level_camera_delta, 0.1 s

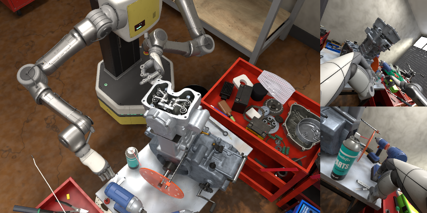R -207 1284 438, 22 96 -14, 70 -26 -67, 10, tips 17 32 122, 18 70 124, 7 47 80, -11 43 71. L -65 1102 779, -66 30 -69, -70 7 71, 0, tips 23 -48 87, 19 -50 134, 6 -47 81, -11 -43 72. Camera 1361, 1 86 51, 100 -1 0

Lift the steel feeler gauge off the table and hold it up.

R525517499508500512499t500500500i500500500m500500500r500500500 L500500500500500500500t500500500i500499501m500500500r500500501
